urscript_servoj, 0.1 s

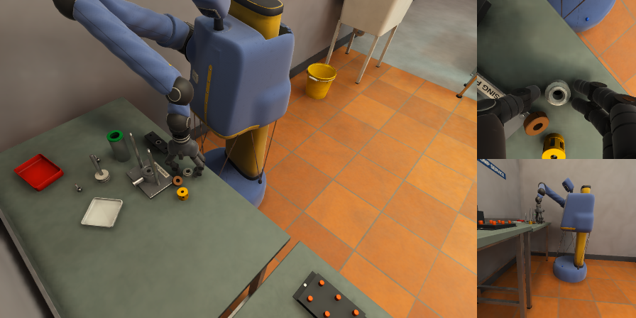R joints 125 -11 -101 115 -59 24 80, 418 289 823, -1 0 -100, -76 65 0, 49, tips 0 -36 176, 15 35 178, -15 35 178. Torso joints 450. Base. Camera 705 942 1697, -42 -50 -76, -79 61 4
servoj([2.1791, -0.1869, -1.7600, 2.0078, -1.0304, 0.4157, 1.3884])
rq_move(174)
set_thumb([0.000, -0.036, 0.176])
set_index([0.015, 0.035, 0.178])
set_middle([-0.015, 0.035, 0.178])
set_torso([0.450])
set_base([0.000, 0.000, 0.0000])

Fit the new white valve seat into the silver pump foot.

rq_move(189)
set_thumb([0.000, -0.032, 0.176])
set_index([0.015, 0.030, 0.178])
set_middle([-0.015, 0.030, 0.178])
